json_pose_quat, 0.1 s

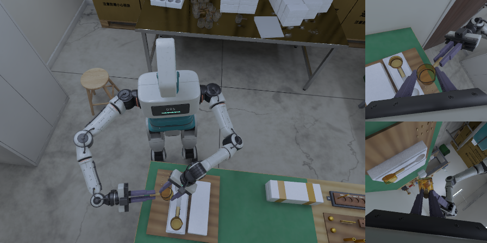R 551 -122 219, -5 98 -18, -73 9 68, 17. L 555 -49 223, 14 -56 -82, -52 -74 42, 60. Base. Camera 816 -1 1359, -51 5 -86, 9 100 0
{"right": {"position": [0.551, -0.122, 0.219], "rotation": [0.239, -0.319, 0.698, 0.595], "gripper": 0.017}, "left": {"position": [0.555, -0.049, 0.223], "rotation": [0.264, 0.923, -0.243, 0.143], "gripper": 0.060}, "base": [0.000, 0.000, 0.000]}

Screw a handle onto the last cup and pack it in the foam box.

{"right": {"position": [0.551, -0.122, 0.220], "rotation": [0.136, -0.197, 0.742, 0.627], "gripper": 0.009}, "left": {"position": [0.555, -0.049, 0.224], "rotation": [0.263, 0.922, -0.245, 0.146], "gripper": 0.048}}
